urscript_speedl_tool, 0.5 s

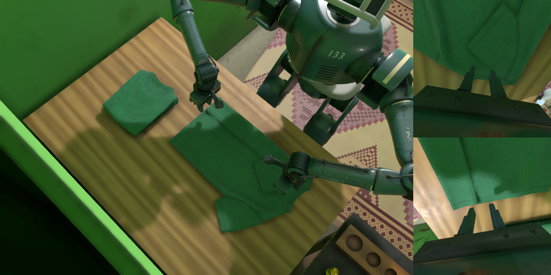R 27 1234 687, 0 100 0, -69 0 -72, 32. L 298 1233 380, 1 100 0, 70 -1 72, 32. Base. Camera 1304, 3 91 41, 100 -3 0

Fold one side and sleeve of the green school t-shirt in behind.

speedl(in_tool([0.002, 0.139, 0.013, 0.00, 0.00, 0.00]), a=5) # right
rq_move(180) # right
speedl(in_tool([0.054, -0.192, 0.007, 0.00, 0.01, 0.00]), a=5) # left
rq_move(182) # left
set_base([0.000, 0.000, 0.000])
